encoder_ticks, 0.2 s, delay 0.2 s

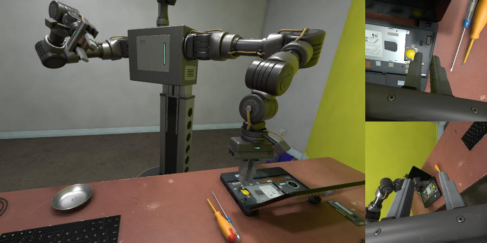R joints 76 20 -49 121 -70 -19 -11, 499 53 416, 33 82 -46, 30 -56 -77, 40. L joints 83 80 -104 103 -67 -8 -28, 383 565 88, 6 2 -100, 65 -76 2, 13. Torso joints 690. Camera 835 606 389, -82 -48 -32, -52 85 5
2915,2276,1493,3422,1251,1829,1921,40,2989,2963,866,3221,1284,1954,1732,13,690

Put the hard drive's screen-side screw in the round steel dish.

2916,2277,1494,3423,1250,1829,1922,41,2926,2950,845,3092,1349,2011,1662,13,690
